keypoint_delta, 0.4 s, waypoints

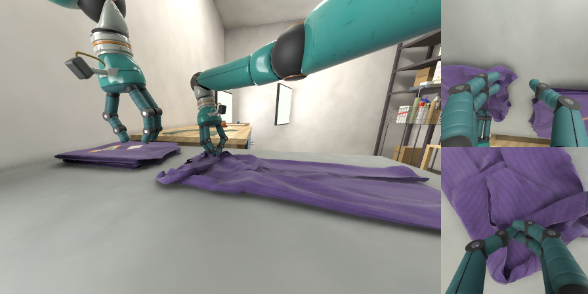R -10 115 469, 23 94 -26, -74 0 -67, 0, tips 0 -5 141, 12 5 144, -12 6 144. L -180 40 313, 9 99 8, -96 7 27, 49, tips 0 34 146, 12 -33 147, -12 -33 147. Base. Head -26 12. Camera 164, 0 21 98, 100 0 0

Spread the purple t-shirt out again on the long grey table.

R500509500500501502501501502t500509495i500495497m500493496 L500500500495501501504500499t500500500i500500500m500500500 B500500500
